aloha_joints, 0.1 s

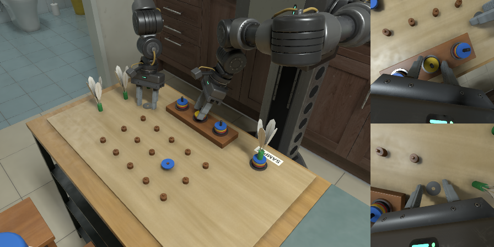R joints 100 26 -116 104 -56 -7 -43, 560 -163 23, 22 13 -97, 49 -87 0, 50. L joints 100 10 -106 122 -68 -24 -10, 468 27 64, 36 -21 -91, -50 -87 0, 46. Torso joints 616. Base. Camera 969 605 648, -47 -61 -64, -80 61 0
[1.749, 0.169, -1.853, 2.135, -1.195, -0.414, -0.166, 0.42, 1.745, 0.457, -2.026, 1.813, -0.985, -0.125, -0.759, 0.46, 0.616, 0.000, 0.000, 0.000]

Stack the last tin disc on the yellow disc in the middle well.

[1.748, 0.169, -1.853, 2.134, -1.194, -0.414, -0.167, 0.47, 1.744, 0.458, -2.026, 1.811, -0.983, -0.124, -0.761, 0.29, 0.616, 0.000, 0.000, 0.000]
